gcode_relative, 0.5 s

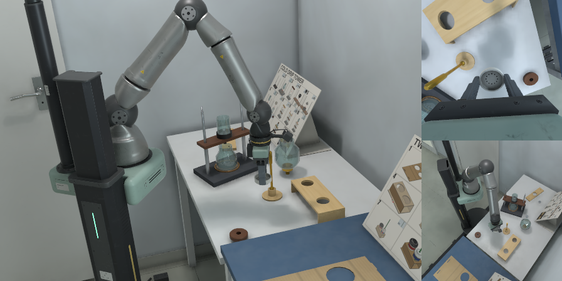R 169 -421 135, 0 -1 -100, -97 -26 0, 55. Base. Camera -1237 -926 954, 82 40 -41, 40 -91 -9

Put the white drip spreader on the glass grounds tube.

G91 G1 X46.6 Y84.7 Z74.3 A0.0 B0.0 C0.0 S42.3
